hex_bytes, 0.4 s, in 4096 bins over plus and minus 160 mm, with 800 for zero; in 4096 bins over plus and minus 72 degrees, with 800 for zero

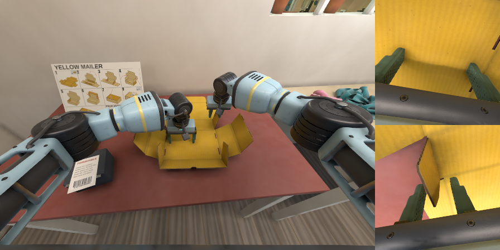R 145 442 500, -1 98 21, -100 -1 0, 40. L -27 477 360, 0 100 1, -100 0 -2, 100. Base. Head 0 46. Camera 492, 0 72 70, 100 0 0

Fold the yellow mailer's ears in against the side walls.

7D18298527F77FF7D6FFF800800800800800800172800800800800800
